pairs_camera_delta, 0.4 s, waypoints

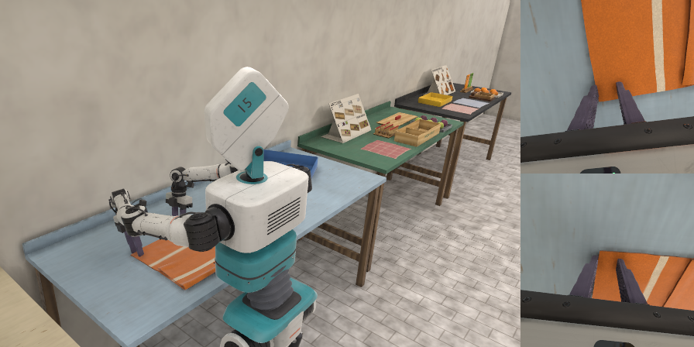R -368 256 2011, -4 97 25, 78 19 -60, 36. L -513 324 1845, 13 89 44, 78 18 -60, 35. Base. Camera 1880, 3 -91 -41

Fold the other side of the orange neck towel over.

R: position x=+1 y=+3 z=+1 rotation rx=-0.4 ry=+0.1 rz=-0.2 grip=-7 | L: position x=+1 y=+4 z=+1 rotation rx=+0.2 ry=+0.1 rz=-0.3 grip=-7 | base forward=+0 left=+0 turn_left=+0.0
